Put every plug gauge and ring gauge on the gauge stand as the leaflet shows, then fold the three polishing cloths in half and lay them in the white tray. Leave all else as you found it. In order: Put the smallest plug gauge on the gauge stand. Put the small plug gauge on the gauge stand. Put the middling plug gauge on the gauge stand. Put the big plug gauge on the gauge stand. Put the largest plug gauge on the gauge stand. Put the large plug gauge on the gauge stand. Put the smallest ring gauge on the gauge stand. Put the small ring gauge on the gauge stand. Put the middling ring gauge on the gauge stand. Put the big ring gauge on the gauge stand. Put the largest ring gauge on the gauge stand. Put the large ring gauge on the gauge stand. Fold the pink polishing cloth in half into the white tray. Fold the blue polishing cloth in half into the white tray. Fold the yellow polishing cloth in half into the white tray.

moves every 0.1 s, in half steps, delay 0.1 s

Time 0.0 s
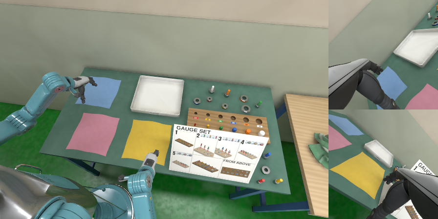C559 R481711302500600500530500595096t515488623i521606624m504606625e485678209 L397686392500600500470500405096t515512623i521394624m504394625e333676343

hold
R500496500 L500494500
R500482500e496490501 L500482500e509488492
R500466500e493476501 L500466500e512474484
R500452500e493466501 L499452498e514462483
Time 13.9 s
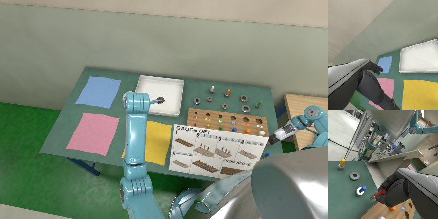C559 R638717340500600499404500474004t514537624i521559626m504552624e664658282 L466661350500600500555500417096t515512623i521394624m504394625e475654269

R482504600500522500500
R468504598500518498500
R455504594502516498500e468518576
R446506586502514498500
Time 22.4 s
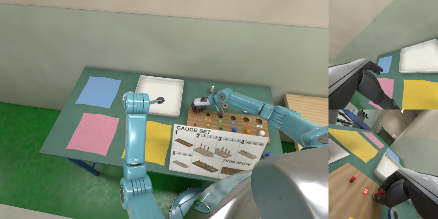C559 R546733391493600503405492529008t515534625i521560626m504553624e620661337 L466661350500600500555500417096t515512623i521394624m504394625e475654269

Rt500493500i500508500m500511501
Rt500491499i500509499m500514501
Ri500507499
Rt500496500
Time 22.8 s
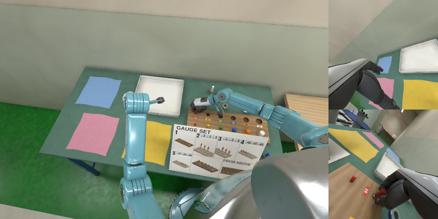C559 R546733391493600503405492529025t515527624i521568626m504565625e620661337 L466661350500600500555500417096t515512623i521394624m504394625e475654269

hold
hold
Ri500499500
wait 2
R500482500
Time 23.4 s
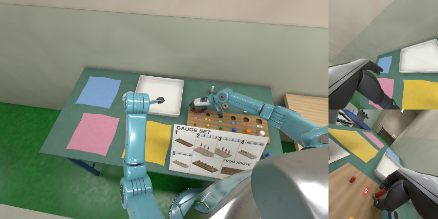C559 R546733391493600503405492529030t515524625i521569625m504569625e620661337 L466661350500600500555500417096t515512623i521394624m504394625e475654269

R500462500
R506448499e534478512
R517446497
R542460493500498500500
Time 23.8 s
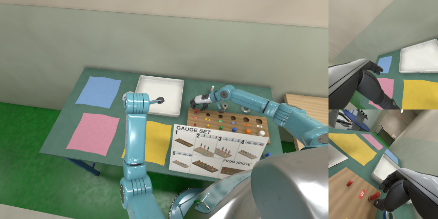C559 R548723391493600503405492529030t515524625i521569625m504569625e627657339 L466661350500600500555500417096t515512623i521394624m504394625e475654270

R569480488500494500500
R588494483498492498500
R597498483498492498500
R601502481498494498500
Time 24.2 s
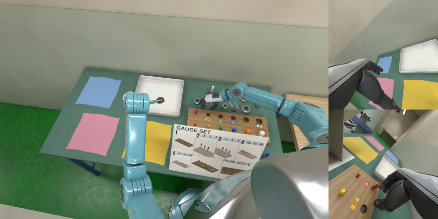C559 R565720387494600502403494525030t515524625i521569625m504569625e641652336 L466661350500600500555500417096t515512623i521394624m504394625e475654270

R601502481498494498500
R601500481498492498500
R601500481498492498500
R600500483498492498500
